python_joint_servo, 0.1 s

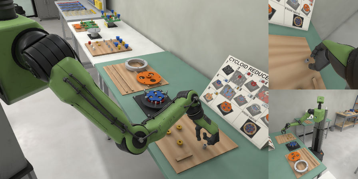R joints 17 36 80 -85 64, 499 -513 906, -4 -2 -100, 31 -95 1, 26, tips 15 26 124, 23 67 125, 7 67 125, -10 40 66. Torso joints 790. Base. Camera -163 -653 1570, 64 52 -56, 64 -77 2
arm.servo_j([0.298, 0.629, 1.404, -1.487, 1.113])
arm.gripper.move(0.026)
arm.move_thumb(0.015, 0.026, 0.124)
arm.move_index(0.023, 0.067, 0.125)
arm.move_middle(0.007, 0.067, 0.125)
arm.move_ring(-0.010, 0.040, 0.066)
torso.move(0.790)
base.move(0.000, 0.000, 0.000)

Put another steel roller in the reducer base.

arm.servo_j([0.286, 0.641, 1.369, -1.444, 1.153])
arm.move_ring(-0.010, 0.040, 0.065)
